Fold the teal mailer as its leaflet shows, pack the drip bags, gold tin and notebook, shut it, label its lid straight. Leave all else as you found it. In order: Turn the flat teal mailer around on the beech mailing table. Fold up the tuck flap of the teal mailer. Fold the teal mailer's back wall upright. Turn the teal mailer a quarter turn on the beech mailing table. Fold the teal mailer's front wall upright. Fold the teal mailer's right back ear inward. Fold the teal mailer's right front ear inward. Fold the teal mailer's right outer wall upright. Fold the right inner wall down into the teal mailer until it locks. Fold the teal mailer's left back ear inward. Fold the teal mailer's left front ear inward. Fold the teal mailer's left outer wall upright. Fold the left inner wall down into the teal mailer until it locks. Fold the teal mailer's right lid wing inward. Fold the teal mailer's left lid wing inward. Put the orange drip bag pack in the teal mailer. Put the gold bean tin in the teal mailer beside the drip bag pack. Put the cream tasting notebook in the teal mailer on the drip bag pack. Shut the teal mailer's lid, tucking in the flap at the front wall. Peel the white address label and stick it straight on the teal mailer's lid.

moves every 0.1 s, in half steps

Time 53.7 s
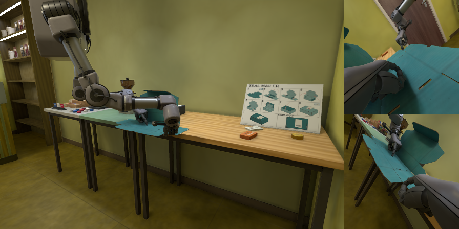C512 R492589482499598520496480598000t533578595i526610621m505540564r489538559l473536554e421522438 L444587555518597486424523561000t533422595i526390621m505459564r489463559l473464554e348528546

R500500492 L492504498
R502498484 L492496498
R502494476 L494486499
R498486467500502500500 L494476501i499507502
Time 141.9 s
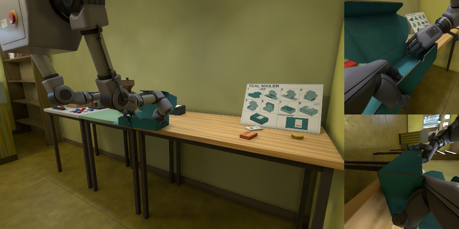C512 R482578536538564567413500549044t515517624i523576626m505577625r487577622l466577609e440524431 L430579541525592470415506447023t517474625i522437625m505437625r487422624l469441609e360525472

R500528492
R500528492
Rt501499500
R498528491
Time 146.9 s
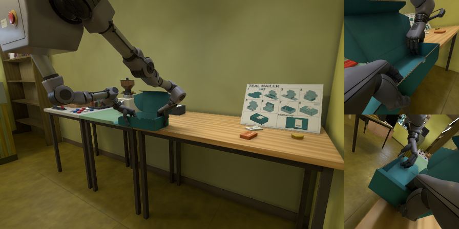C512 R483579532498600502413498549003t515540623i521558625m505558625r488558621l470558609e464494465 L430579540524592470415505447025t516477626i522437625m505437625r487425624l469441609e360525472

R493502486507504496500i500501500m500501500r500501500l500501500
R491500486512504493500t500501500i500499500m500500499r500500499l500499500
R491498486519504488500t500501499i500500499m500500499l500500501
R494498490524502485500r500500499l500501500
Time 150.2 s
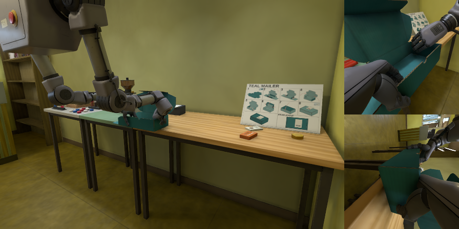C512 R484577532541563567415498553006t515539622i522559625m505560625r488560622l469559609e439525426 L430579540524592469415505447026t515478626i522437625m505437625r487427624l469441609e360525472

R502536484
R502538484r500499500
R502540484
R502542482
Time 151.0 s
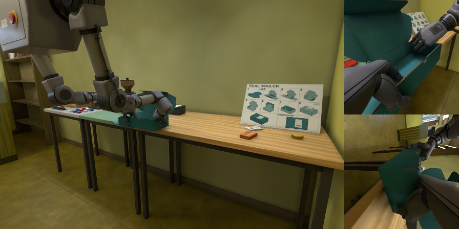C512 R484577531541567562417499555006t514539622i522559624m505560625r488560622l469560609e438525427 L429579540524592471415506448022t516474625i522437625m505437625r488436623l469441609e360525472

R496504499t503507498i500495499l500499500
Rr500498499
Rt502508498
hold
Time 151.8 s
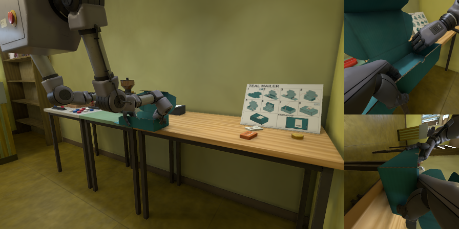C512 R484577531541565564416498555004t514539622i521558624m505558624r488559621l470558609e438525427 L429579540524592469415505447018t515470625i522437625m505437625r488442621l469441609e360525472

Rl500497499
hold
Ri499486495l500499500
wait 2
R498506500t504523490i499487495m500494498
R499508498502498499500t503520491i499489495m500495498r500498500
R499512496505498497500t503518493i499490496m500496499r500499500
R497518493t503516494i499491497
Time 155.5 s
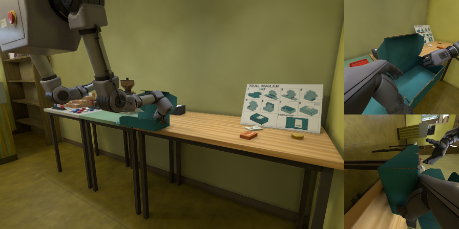C512 R485577531541565563417498556005t514538623i521558625m505558625r488559622l470559609e439525427 L420555551535582455419503442091t515507625i525401626m505400625r484400622l461402605e349525485

L474476549470490480500t500493501i500503500m500502500r500503500l500502501
L478478548472490481500t500498500i500501500m500502500r500502500l500501501
L486482550473488483500t500498500i500501500r500504500l501502501
Rt501509497i500496499r500498499 L500486551477486482500t500502499r500501500
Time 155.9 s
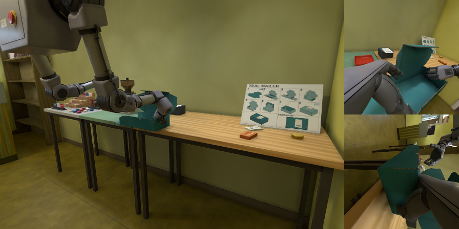C512 R485577531541565564417498556005t514538623i521558625m505558625r488559622l470559609e439525427 L417550562549566443424501435086t515503625i525403626m505402625r485403622l462405607e340521499

L510488552479486483500t500498500i500503500m500504500r500504500l501503501
L519492550481486483500t500497500m500505500
L523494551483484484500t500496500i500503500m500505500r500505500l501503501
L525496551485484484500t500496500i500503500m500504500r500504500
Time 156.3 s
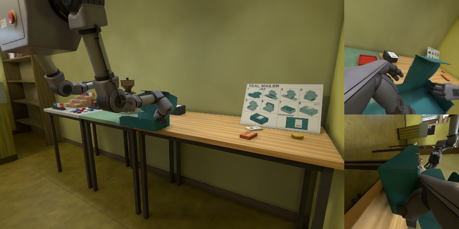C512 R485577531541565563417498556005t513538623i521558625m505558625r488559621l470559609e439525427 L421547572562551441431501428078t515500625i525406626m505407625r485407622l463408608e341516508

L527496550487484485500t500497500i500503500m500504500r500504500l501503501
L532496547488488489500t500497500i500503500
L537498542490492491500i500503500
R499508498 L545498527495494495500i500499500
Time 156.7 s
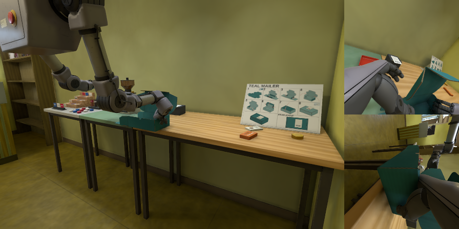C512 R485577531541565563417498556005t513538623i521558625m505558625r488559621l470559609e439525427 L429546582571541442437500423072t515497625i524410626m505410625r485410622l463411609e348509517

R497508495503498497500 L550500508t500493500i500502500m500502500
R497512493505498495500 L548500487t500499500i500501500m500501500
R497516493505500495500 L543502475t500498500i500501500m500501500
R498520491505500495500 L533502475t500503500i500501500m500499500
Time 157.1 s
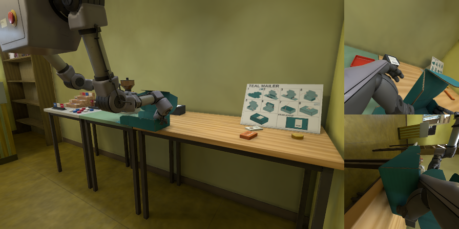C512 R486577531543564564417499556005t513537623i521558625m505558625r488558621l470558609e439525426 L439546580571540443437500422070t516495625i524410626m505411625r485410622l463411609e356508517

R496522491505498495500t503509497i500495498r500499500 L524502479
R494524490507496496500 L512502484t499501500
R494524490507496496500 L502502484t499499500
Rr500499500 L496502481t499498500
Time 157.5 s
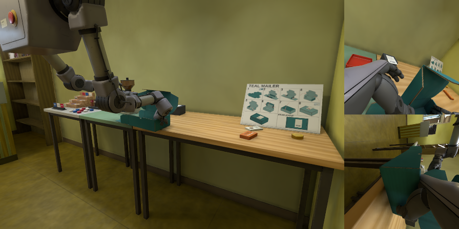C512 R486577531544563564418499557005t514537623i521558625m505558624r488558621l470558609e438526426 L441546577571541443437500422072t515497624i524411626m505411625r485410622l463411609e357510514

L491504475
R494524490 L490502473
L488502472
L487500476
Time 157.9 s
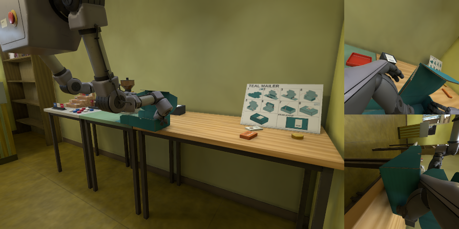C512 R486577531543563565417499556005t513537623i521558625m505558624r488558622l470558609e438526426 L439546572571541443437500422071t515496624i524411626m505411625r485410622l463411609e354514508

L485500476
L483500477
L485500478
L484500480
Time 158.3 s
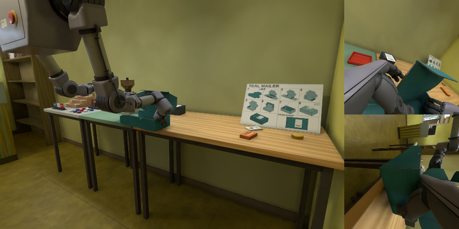C512 R486577531543563565417499556005t513537623i521558625m505558624r488558622l470558609e439526426 L437546568571541443438500422071t515496624i524411626m505411625r485410622l463411609e351518504

L486502482
L489500485
L493500488
Li500500499
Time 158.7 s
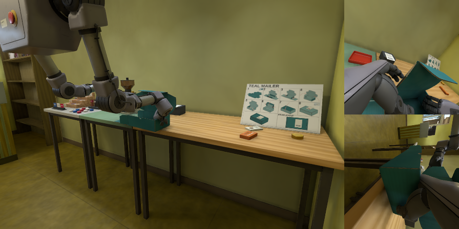C512 R486577531543563565417499556005t513537623i521558625m505558625r488558622l470558609e439526425 L435545565571541443438500422071t515496624i524410626m505411625r485410622l463411609e348519501

R496526491
R496528491 L499502498
R496532489 Li500501500
R496534489
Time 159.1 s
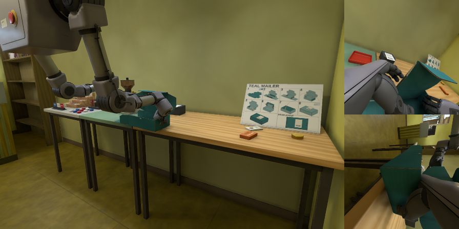C512 R486578531543563565417499556005t513537623i521558625m505558624r488558622l470558609e439526426 L435545565571541443437500422071t515496624i524411625m505411625r485410622l463411609e348519501

R496534489
R497536487
R497540487
R497542487
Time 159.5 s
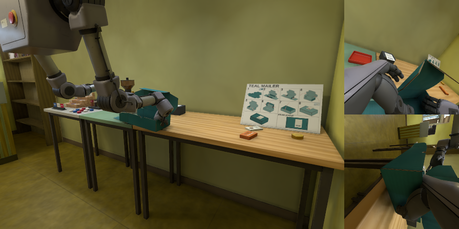C512 R487579531543564564417499556006t514537623i521558625m505558624r488557622l470558609e439525426 L435545565571541443437500422071t515496624i524411625m505411625r485410622l463411609e348519501

R495538488
R495536488 Ll499497499
hold
hold
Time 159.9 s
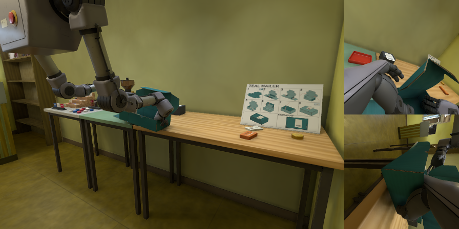C512 R487579531543565563418499557006t514538623i521559625m505558624r488557621l470558609e440525426 L435545566571541443437500422071t515496624i524411625m505411625r485410622l463409608e348519501

hold
Ll500499500
L496504493
L494504492l500501500
Ll501504501
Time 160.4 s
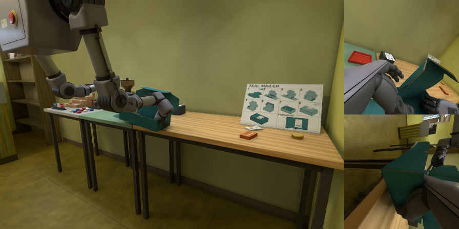C512 R487579531543565563418499557006t514538623i521559625m505558624r488557621l470558609e440525426 L435546565571541443437500422071t515496624i524411625m505411625r485410622l462408608e348520501

L497504495l501504501
Ll500501500
hold
Ll501503501
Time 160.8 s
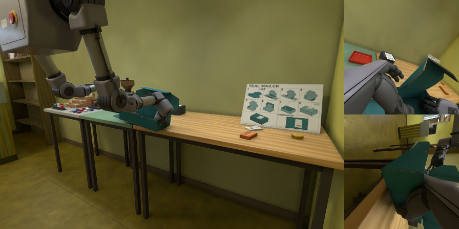C512 R487579531543565563418499557006t514538623i521559625m505558624r488557621l470558609e440525426 L434546565571541443437500422071t515496624i524411625m505411625r485410622l463410608e348520501

Li500499500m500499500r500499500l500501500
L492502498l501505502
L487500503t500501500l501503501
L477498511t500502500i500498500m500498500r500498500
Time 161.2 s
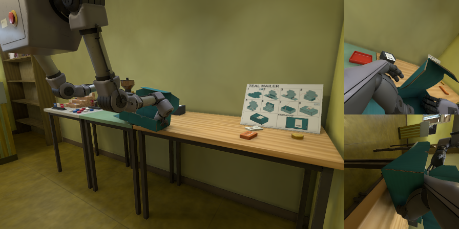C512 R487579531543565563418499557006t514538623i521559625m505558624r488557621l470558609e440525426 L433546566571541443437500422071t515496624i524410625m505410625r485410622l464414610e347520501

R493534488 L470496515t500501500i500499500m500499500r500499500l501503501
R492532490 L459496517t500504500i500496500m500496500r500496500l500499500
R490528489 L453496516t500501500i500499500m500499500r500499500
R488526491 L445496507t500504500i500496500m500496500r500496500l498492497
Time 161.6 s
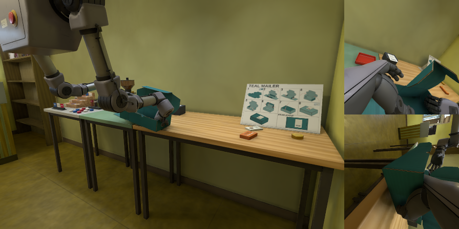C512 R487579530542564564417499556006t514538623i522559625m505558624r488557621l470558609e440525426 L426544569571541443437500422077t515499624i525407625m505407625r485407622l464414610e341519504

R488524491510498492500 L441498498t500501500i500499500m500499500r500499500
R490522491 L441502490t500504500i500496500m500496500r500496500l498491497
R489520493 L446502487t501501500i500499500m500499500r500499500l499496499
R489518493 L454502487t501504500i500496500m500496500r500496500l499496499
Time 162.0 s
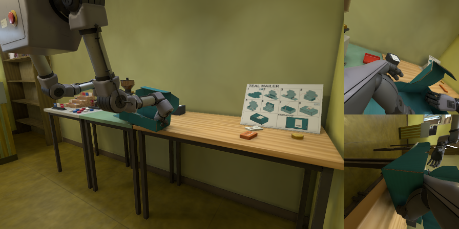C512 R487579530543563565417500556006t514537623i521559625m505558624r488557621l470558609e439526426 L415544569571541443438500422083t515502624i525405625m505404625r485404622l462405607e330519503

R489516493 L467502490i500496500m500497500r500497500
R491514494 L483502494t500503500m500497500l500498499
R492512492
R493510494
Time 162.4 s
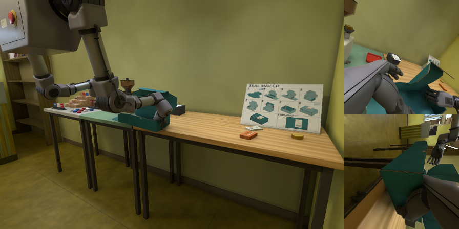C512 R486579530544562565417500556006t514537623i521558625m505558625r488558622l470558609e439526425 L411544568571541443438500422090t515506624i525401625m505401625r485401622l462405607e326519502

R493508494
R495506495
R495506495
R497504497
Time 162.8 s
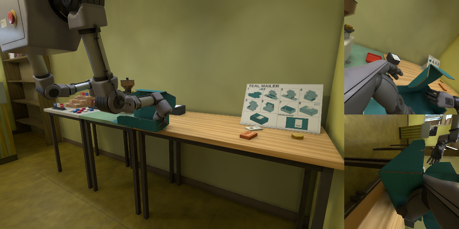C512 R485578530544561566417500555006t513537623i521558625m505558625r488558622l470558609e438526425 L411544567571541443437500422090t515506624i525400625m505401625r485401622l462405607e326519502

hold
hold
R499504498
hold
L500500502
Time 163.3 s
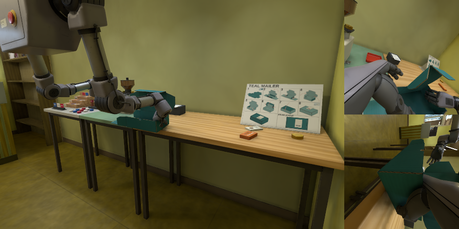C512 R485578530544560566417500555006t513537623i521557625m505558625r488558622l470558609e438526425 L411544567571541443437500422090t515506624i525400625m505401625r485401622l462405607e326519502

L501500504
hold
Rt503510497r500497499
hold
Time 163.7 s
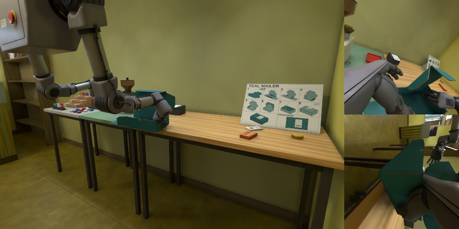C512 R485578530544560566417500555006t513537623i521557625m505558625r488558622l470558609e438526424 L411544568571541443437500422090t515506624i525400625m505401625r485401622l462405607e326519503

Rt503511496m500497499 Lr500499500
Rt504522491i499489496m500494498r500496498l500499500 L499502498504502501500
R500506500498502501500t506534483i499483493m500491496r500494498 L499502496508506500500t500501500m500499500
R501506502495504503500t507535481i499482492m500490495l500498500 L497504493514512501500
R503506505493506504500t507535481 L498504491522516501500
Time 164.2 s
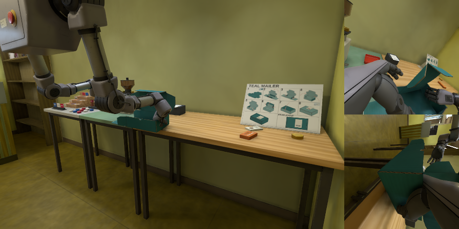C512 R485579530544562564418500557004t513538623i521556625m505558624r488558622l470557609e438526425 L410544567569544442434504425091t515507624i525400625m505400625r484400622l462404606e327518503

R503508507493508504500l500497499 L498504489528518503500i500499500m500499500r500499500l499497499
R503508507493508504500i499482492l500497499 L497504487530520503500
R503506505493506503500t508535481r500494497l500497499 L497506485530522503500t500501500i500499500m500498500r500498500
R501506504495504503500m500490496l500498500 L497506485530522503500m500499500r500499500
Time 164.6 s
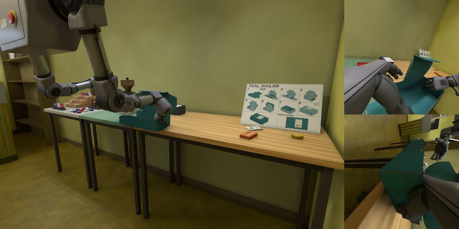C512 R487580531546567558420502561004t513538623i521556625m505557624r488558622l470557609e437525429 L410546565559558444424518438093t515507624i525399625m505399625r484399622l461402605e328518504

L497504487533522502500t500501500i500499501m500498500r500498500l500499499
Rt507531484i499484493m500491496r500495498l499499500 L497504487533522502500m500499500r500499500l500499500
R498504500502502500500t503515494i499493497m500496498r500498499 L497506487530522503500t500501500i500499500m500498500r500499500l500499499
Rt500501500i500500501m500500499r500499500 L497506485530520503500r500499500l500499500
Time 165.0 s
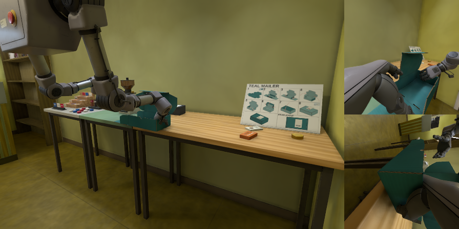C512 R487580531546568557421502562004t513538623i521556625m505557625r488558621l470557609e437525429 L409547562550571450415529456095t515508624i526398626m505398625r484398622l461401605e329518504

Rt500499500i500501500m500501500r500501500l500501500 L497506485532520504500t500502500i500499500
R498504500t500501500r500499500l500500499 L498506483532522504500t500501500l500499500
Rt500502499r500501500l500501500 L497506485530522503500t500501500i500499500m500499500r500499500l500499500
R498502500t500501499i500501500m500501500r500501500l500501500 L497506485531522501500
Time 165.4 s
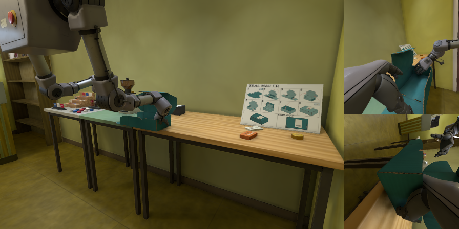C512 R487580532546569556422502562008t513535624i521558625m505558625r488558622l470558609e437525430 L408549559541582461409535477096t515509624i526397625m505397625r484397622l461400604e330519502

R499500498t501498499i500504500m500504500r500505500l499504500 L496508483531522501500t500501500i500499500m500498500r500498500
R499496498t502498500i500503500m500502500r500502500l499504500 L496508483532522504500m500499500r500499500
R499486498500498500500t502494500i500505500m500505500r500504500l499506500 L496506483532522504500t500502500i500498500m500499500r500498500l499498499
R499474498498496501500t502495501r500502500l499504500 L497506485530522503500r500499500
